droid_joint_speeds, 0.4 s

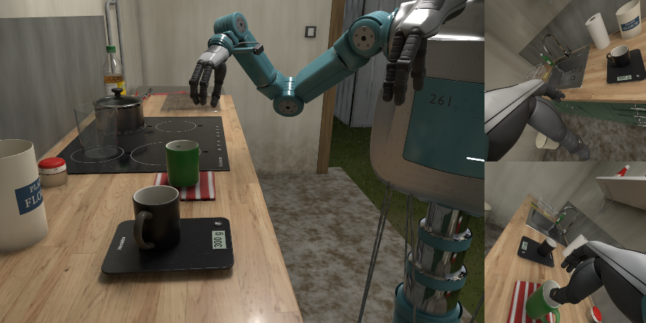R joints -5 47 54 117 79 -89 -19, 367 -491 217, 27 8 -96, 93 25 28, 47, tips 15 16 125, 21 78 126, 4 79 125. L joints 101 5 -69 108 64 -114 91, 408 -33 309, 0 0 -100, -100 0 0, 96, tips 15 12 123, 21 -106 124, 4 -106 125. Torso joints 377. Camera 1006 144 409, -72 -59 -36, -64 77 1

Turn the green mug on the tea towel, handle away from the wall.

[0.07, -0.16, -0.09, -0.65, 0.21, 0.20, -0.89, 0.61, 0.001, 0.022, 0.000, 0.000, -0.015, 0.000, 0.000, -0.009, -0.001, 0.00, 0.00, 0.00, 0.00, 0.00, 0.00, 0.00, 0.00, 0.000, 0.000, 0.000, 0.000, 0.000, 0.000, 0.000, 0.000, 0.000, 0.000]
